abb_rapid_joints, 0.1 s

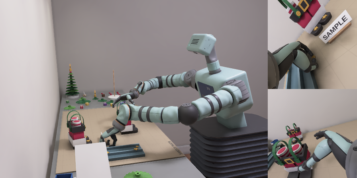R joints 54 75 -36 121 50 -40 128, 597 -159 131, 28 85 -45, 95 -32 -2, 81, tips 13 -20 98, 18 99 98, 3 99 100. L joints 89 41 -66 68 70 -74 76, 731 139 3, 2 0 -100, -100 -4 -2, 3, tips 15 -28 90, 15 -50 91, 6 -36 56. Torso joints 123. Base. Camera 858 1347 539, -21 -96 -20, -98 22 -3
T_ROB_R: MoveAbsJ [53.8,74.7,-36.5,120.8,50.4,-39.7,128.0], vmax, fine, tool0;
T_ROB_R: g_MoveTo 80.6;
T_ROB_R: Set_thumb [12.8,-19.9,98.3];
T_ROB_R: Set_index [18.0,98.7,98.4];
T_ROB_R: Set_middle [3.1,99.1,100.2];
T_ROB_L: MoveAbsJ [88.7,41.3,-66.4,68.3,70.3,-73.7,76.4], vmax, fine, tool0;
T_ROB_L: g_MoveTo 2.7;
T_ROB_L: Set_thumb [14.7,-28.1,89.8];
T_ROB_L: Set_index [15.2,-50.4,90.6];
T_ROB_L: Set_middle [5.7,-36.4,56.1];
Set_torso [123.5];
Set_base [0.0,0.0,0.0];

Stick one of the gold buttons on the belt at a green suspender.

T_ROB_R: Set_thumb [12.6,-21.0,97.9];
T_ROB_R: Set_index [17.9,98.6,98.8];
T_ROB_R: Set_middle [3.2,98.9,100.2];
T_ROB_L: MoveAbsJ [88.5,41.5,-66.5,68.8,69.6,-73.2,76.8], vmax, fine, tool0;
T_ROB_L: g_MoveTo 0.1;
T_ROB_L: Set_thumb [15.3,-30.7,88.7];
T_ROB_L: Set_index [15.2,-47.7,89.6];
T_ROB_L: Set_middle [5.7,-36.9,54.8];
Set_base [0.1,-0.1,0.0];
